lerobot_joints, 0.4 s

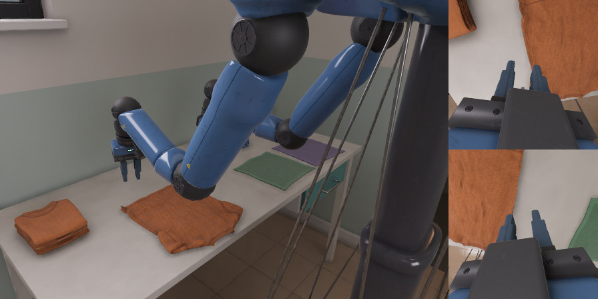R joints -5 25 87 2 -103 -17, 605 -164 996, 15 5 -99, 37 -93 1, 29. L joints -5 25 88 2 -103 -16, 604 160 997, 15 -5 -99, -38 -93 -1, 28. Torso joints 781. Base. Camera -216 633 1484, 62 -68 -40, -73 -68 2
{"right_j1.pos": -4.6, "right_j2.pos": 24.7, "right_j3.pos": 87.5, "right_j4.pos": 2.5, "right_j5.pos": -103.4, "right_j6.pos": -16.6, "right_grip.pos": 30, "left_j1.pos": -5.1, "left_j2.pos": 24.6, "left_j3.pos": 87.7, "left_j4.pos": 2.3, "left_j5.pos": -103.4, "left_j6.pos": -16.4, "left_grip.pos": 30, "t1.pos": 781.3, "forward.pos": 0.0, "left.pos": 0.0, "turn_left.pos": 0.0}

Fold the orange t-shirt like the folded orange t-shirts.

{"right_j1.pos": -6.7, "right_j2.pos": 15.0, "right_j3.pos": 95.2, "right_j4.pos": 2.7, "right_j5.pos": -105.1, "right_j6.pos": -29.1, "right_grip.pos": 30, "left_j1.pos": -8.0, "left_j2.pos": 15.3, "left_j3.pos": 95.0, "left_j4.pos": 2.7, "left_j5.pos": -105.2, "left_j6.pos": -27.7, "left_grip.pos": 30, "t1.pos": 781.3, "forward.pos": -0.1, "left.pos": 0.0, "turn_left.pos": 0.0}
